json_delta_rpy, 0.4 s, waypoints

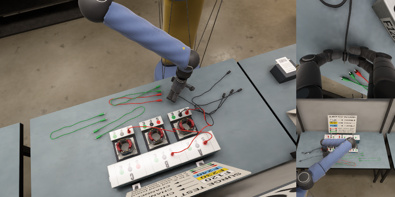R 647 -232 5, -3 -9 -100, 75 -66 4, 15, tips 0 -20 158, 15 18 159, -15 18 159. Base. Camera 1163 -426 992, -46 2 -89, 14 99 -5

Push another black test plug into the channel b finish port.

{"arm": {"position": {"x": 0.3, "y": 0.1, "z": -2.8}, "rotation": {"roll": 0.0, "pitch": 0.4, "yaw": -0.5}, "grip": 0.07, "thumb": {"thumb_x": 0.0, "thumb_y": 3.3, "thumb_z": 0.8}, "index": {"index_x": 0.0, "index_y": -3.8, "index_z": 0.7}, "middle": {"middle_x": 0.0, "middle_y": -3.8, "middle_z": 0.8}}, "base": {"forward": 0.1, "left": -0.3, "turn_left": 0.0}}
